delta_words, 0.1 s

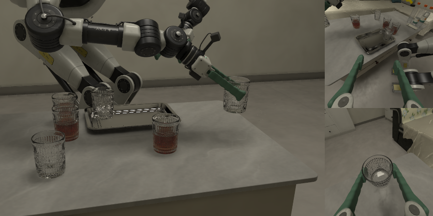R 236 314 1061, 82 57 -4, -4 -1 -100, 76. L 32 300 1477, -41 56 -72, -87 0 50, 96. Camera 468, 1 34 94, 100 -2 0

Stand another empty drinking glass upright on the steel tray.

R left 42 away 32 tipaway 1 ccw 7 close 18 L right 0
